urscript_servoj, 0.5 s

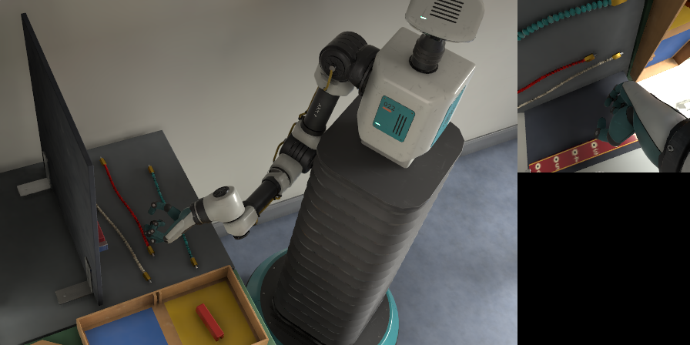R joints 5 4 90 -47 -55 -67, 479 -416 141, 27 -96 -4, 66 22 -72, 14, tips 17 27 106, 17 67 107, 6 44 75, -10 40 66, -22 39 60. Torso joints 392. Base. Camera 1317 264 1681, -58 -27 -77, -56 82 13
servoj([0.0826, 0.0756, 1.5746, -0.8209, -0.9527, -1.1663])
rq_move(219)
set_thumb([0.017, 0.027, 0.106])
set_index([0.017, 0.067, 0.107])
set_middle([0.006, 0.044, 0.075])
set_ring([-0.010, 0.040, 0.066])
set_little([-0.022, 0.039, 0.060])
set_torso([0.392])
set_base([0.000, 0.000, 0.0000])

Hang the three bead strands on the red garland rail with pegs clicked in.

servoj([0.1959, 0.1293, 1.5829, -0.4633, -1.1596, -0.8215])
rq_move(218)
set_index([0.017, 0.068, 0.107])
set_little([-0.021, 0.039, 0.060])
set_base([0.000, 0.000, 0.0004])
